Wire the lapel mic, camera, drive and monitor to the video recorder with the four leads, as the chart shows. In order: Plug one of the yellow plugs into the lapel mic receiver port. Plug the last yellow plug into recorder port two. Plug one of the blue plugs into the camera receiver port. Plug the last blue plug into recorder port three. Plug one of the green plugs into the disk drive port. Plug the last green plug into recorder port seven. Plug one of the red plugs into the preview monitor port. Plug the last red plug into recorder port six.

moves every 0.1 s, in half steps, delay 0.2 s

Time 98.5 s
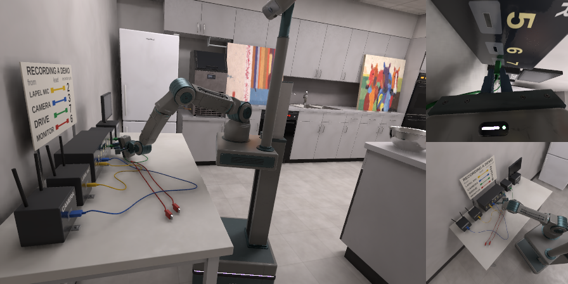C517 R373606536417520552476403500017e469520494

R501496497498500501500
R507498478
R519492461497500502500
R541468463487502506500
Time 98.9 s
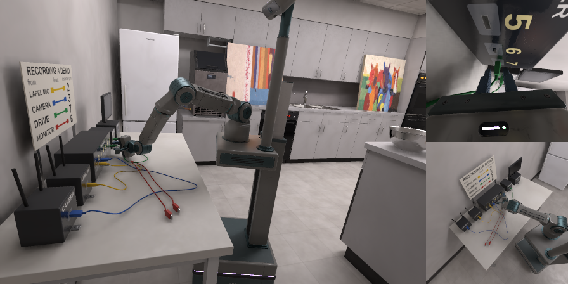C517 R373605535417520552477403501025e469520494

R558446476477502508500
R567444467468492507500
R569458449465478502500
R566478432467468493500
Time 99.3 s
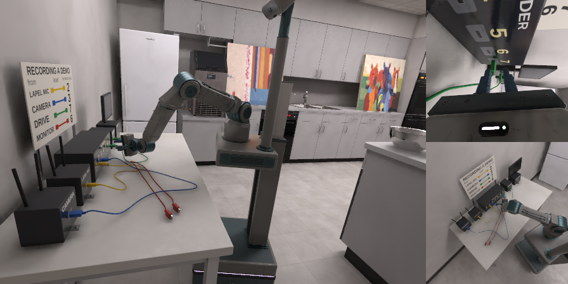C517 R381599529417522551481402510025e475511492

R562496420469460489500
R559504415471458486500
R558506414475456483500
R561506414475454481500
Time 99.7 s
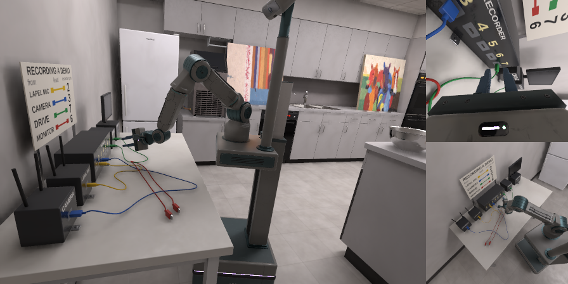C517 R395593515409533524474408529025e484493496

R562506416477454479500
R562504416477456477500
R563504415481454474500
R566504415482454473500
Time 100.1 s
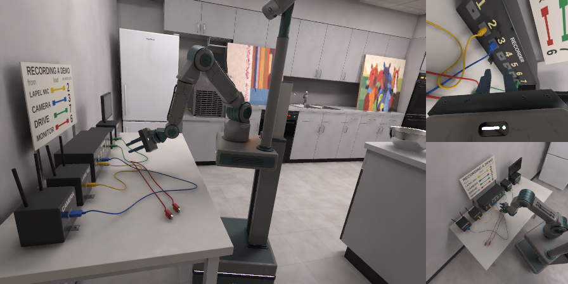C517 R407594496412547488452419533025e486483505

R566504415484454472500
R567504417487454470500
R568504419492452469500
R569504420493452468500
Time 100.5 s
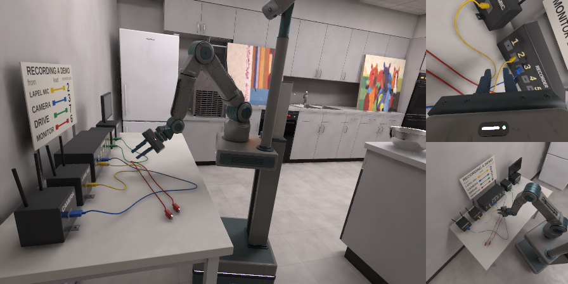C517 R421594478432558455428434524025e485476515

R569504423493454468503
R565504428497456471500
R559502434501458473500
R549502448503466476500e436544576
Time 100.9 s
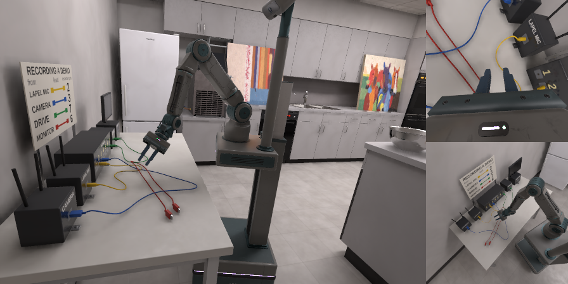C517 R437595460466566433411454500028e480476526

R532500462502476482500e439548571
R522498468499482488500e460540541
R522498468501482490500e487518494
R528500467501480487500e511498452
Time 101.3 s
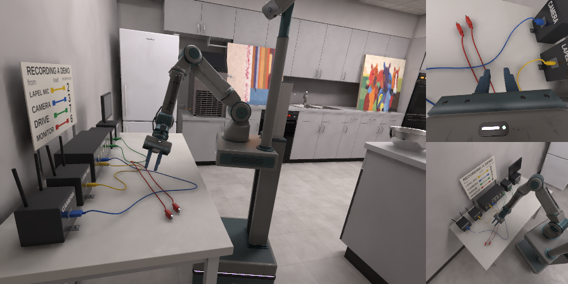C517 R448595448496571429408470476028e469483539

R541500453505472482500e530490411
R558502440508462476500e538500384
R568510433512458475500e531520384
R568522433515462476500e517540400
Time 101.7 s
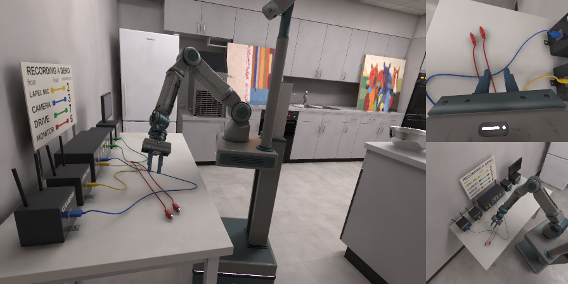C517 R455595441514571431410480460028e470484531

R552530448512472482500
R534536465506486491500
R516526484501496497500
R507510496
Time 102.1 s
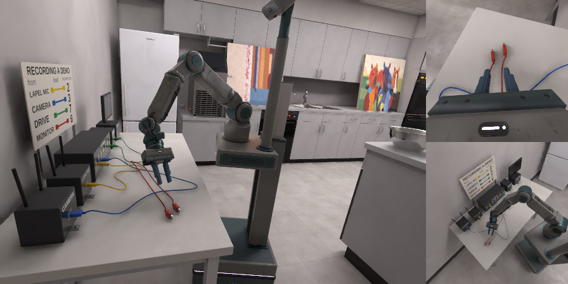C517 R470600427545572447424500435028e474493508

hold
hold
R516516487
R533534473
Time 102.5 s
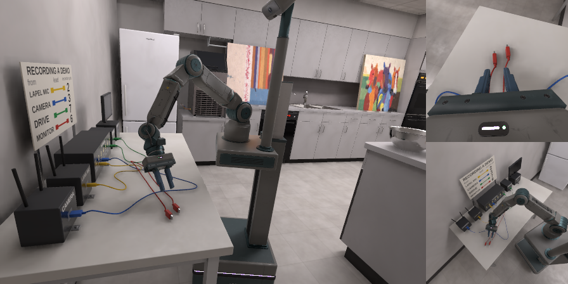C517 R471602426546572447424500435028e474494507

R538544470500498500500
R526544478
R517540486
R509534489
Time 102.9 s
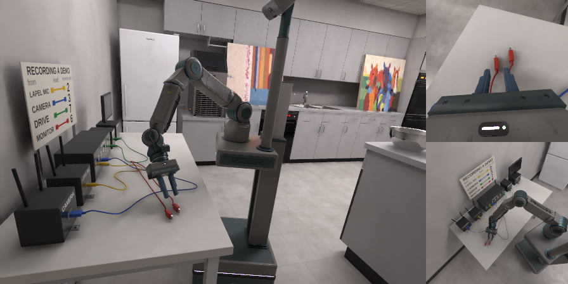C517 R476608421546572447425500434028e473498503

R506520494
hold
hold
R498498501500500500473
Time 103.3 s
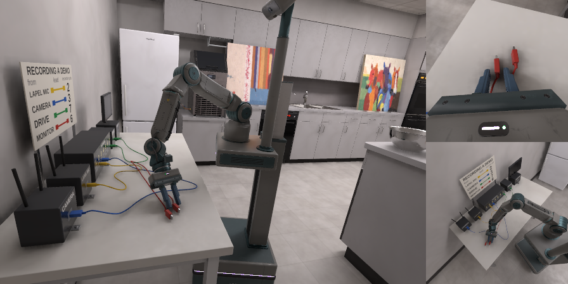C517 R479615419546572447425500434028e472503500

hold
hold
R501500502
hold
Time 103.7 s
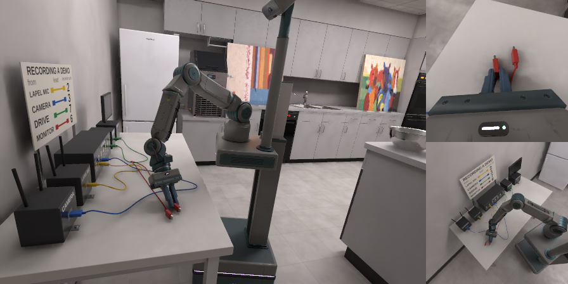C517 R479615419546572447425500434010e472503500

hold
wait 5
R501470502
R501440502e516456516
R496418505498502501500
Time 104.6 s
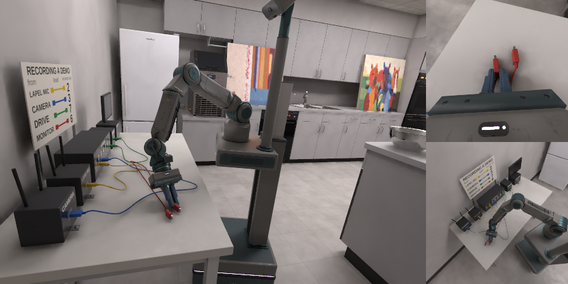C517 R479615419546572447425500434010e472503500

R489414512497506502500
R474422534496512508500
R458438557492518513500
R443464574489524517500
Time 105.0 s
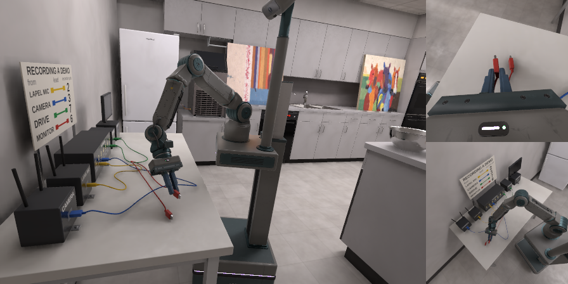C517 R478600420544571446423498436010e477492505

R436488584492528520500
R433500588493530522500
R436500588493528522500e464496615
R443502581494526521500e462508616
